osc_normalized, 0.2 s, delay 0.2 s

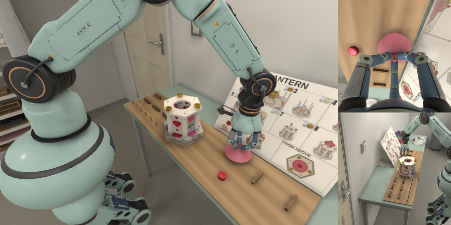R 445 -338 63, 0 0 -100, 94 -33 0, 13, tips 0 -15 145, 13 8 144, -12 6 144. Base. Camera 28 -536 513, 44 69 -58, 81 -58 -7

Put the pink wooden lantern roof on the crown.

[-0.014, 0.040, 0.289, 0.000, 0.000, 0.000, 1.00, 0.000, 0.000, 0.000, 0.000, 0.000, 0.000, 0.000, 0.000, 0.000, 0.000, 0.000, 0.000]
